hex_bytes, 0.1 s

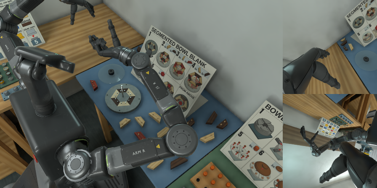R -161 514 713, -48 -61 63, -69 71 15, 96, tips 15 -12 123, 23 106 124, 6 106 125, -10 40 66, -21 39 60. L -302 630 975, 0 100 0, -80 0 -59, 96, tips 15 12 123, 21 -106 124, 4 -106 125, -13 -107 122, -28 -104 102. Base. Camera 931, -1 79 61, 100 1 0

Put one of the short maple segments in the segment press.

8BF7527FC9189A39460008008008008008008008008008008008008008008008007FF7F6804800800800000800800800800800800800800800800800800800800800800800800
